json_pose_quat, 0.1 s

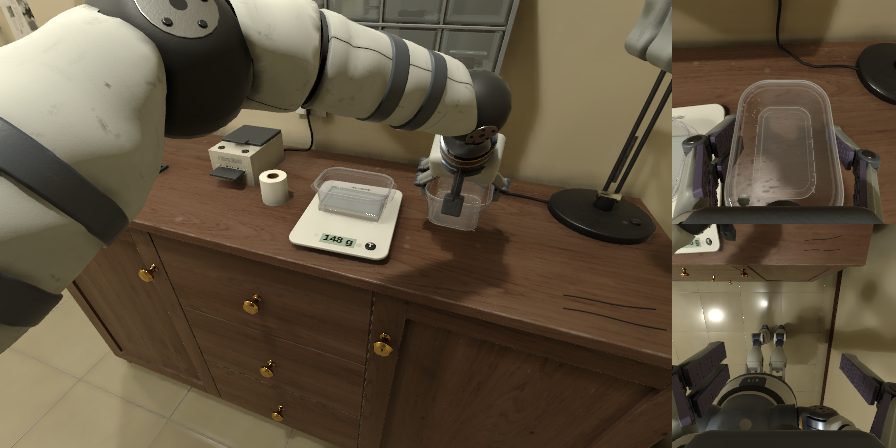R 325 -113 336, 0 0 -100, 0 -100 0, 120. L 651 -8 88, 65 -8 -75, -8 -100 3, 95. Camera 141 29 362, 76 27 -60, 34 -94 0
{"right": {"position": [0.325, -0.113, 0.336], "rotation": [0.000, 1.000, 0.000, 0.000], "gripper": 0.120}, "left": {"position": [0.651, -0.008, 0.088], "rotation": [0.029, 0.935, -0.033, 0.351], "gripper": 0.095}}

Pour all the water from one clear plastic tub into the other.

{"left": {"position": [0.652, -0.014, 0.058], "rotation": [0.017, 0.933, -0.040, 0.358], "gripper": 0.083}}
